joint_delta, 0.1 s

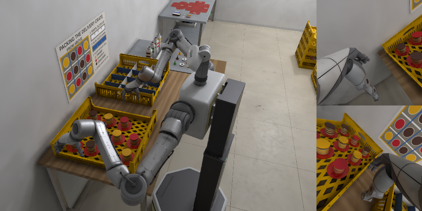R joints 87 60 -107 133 31 -52 90, 550 -97 921, 0 0 -100, 89 46 0, 79, tips 11 3 134, 26 99 136, 7 98 135, -11 44 71. L joints -5 80 15 128 63 -77 43, 506 523 1030, 0 0 -100, -99 -17 0, 104, tips 9 10 133, 25 -112 135, 6 -113 135, -11 -113 131. Torso joints 702. Base. Camera -248 1103 2032, 34 -70 -63, -89 -46 2

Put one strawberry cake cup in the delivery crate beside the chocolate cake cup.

R513432507480509510486499t500500500i500500500m500500500r500500499 L499499499500499501500500 T501 B500500500
